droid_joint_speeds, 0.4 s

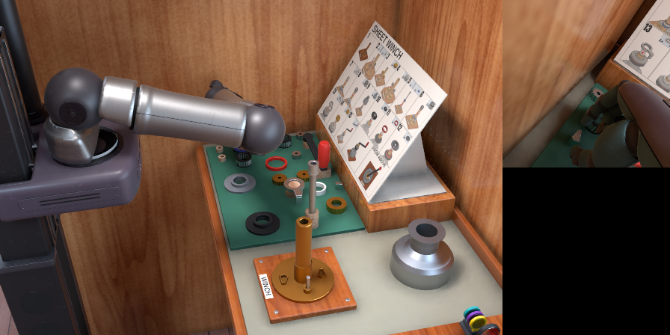R joints 6 106 69 96 19 -64 -72, 489 385 40, 12 24 -96, 96 21 17, 16, tips 15 26 124, 15 68 126, 6 44 75, -10 40 66, -21 40 59. Torso joints 805. Base. Camera 206 -1041 954, 14 81 -57, 98 -19 -3

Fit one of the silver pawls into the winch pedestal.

[-0.02, 0.02, -0.02, -0.03, -0.03, 0.02, 0.02, 0.84, 0.000, 0.000, 0.000, 0.000, 0.000, 0.000, 0.000, 0.000, 0.000, 0.000, 0.000, 0.000, 0.000, 0.000, 0.000, 0.000, 0.000, 0.000, 0.000]
